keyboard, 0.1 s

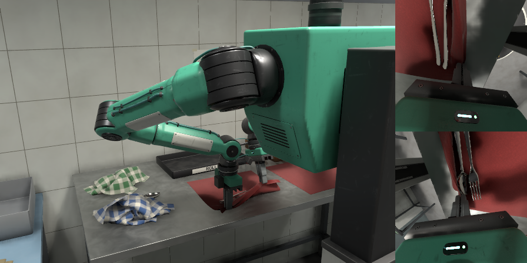R 230 512 1140, 15 94 -31, -39 35 85, 2. L 91 553 1031, 0 100 0, 41 0 -91, 2. Base. Camera 567, -1 27 96, 100 3 0

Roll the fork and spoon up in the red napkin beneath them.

R> r1 z2 L> a1 r3 w1
